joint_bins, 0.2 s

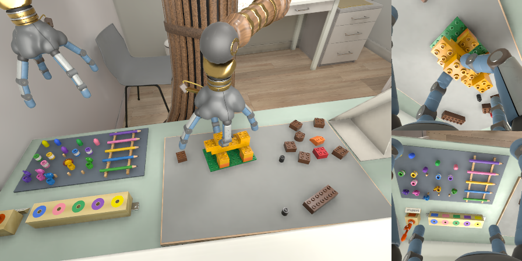R joints 35 43 -88 100 43 -98 -30, 585 -39 269, 0 0 -100, 0 100 0, 195, tips 0 -110 179, 109 0 179, 0 109 179, -109 0 179. L joints -57 -28 58 106 24 -89 52, 425 420 124, 1 0 -100, -65 -76 0, 24, tips 0 21 178, 116 0 177, 0 -23 179, -115 0 177. Torso joints 613. Base. Camera 807 641 595, -55 -45 -71, -56 82 -9

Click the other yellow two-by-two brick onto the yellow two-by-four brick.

128 128 128 128 128 128 128 255 128 128 128 128 128 128 128 128 128 128 128 128 128 129 128 125 127 131 127 12 128 128 128 128 128 128 128 128 128 128 128 128 128 128 128 128
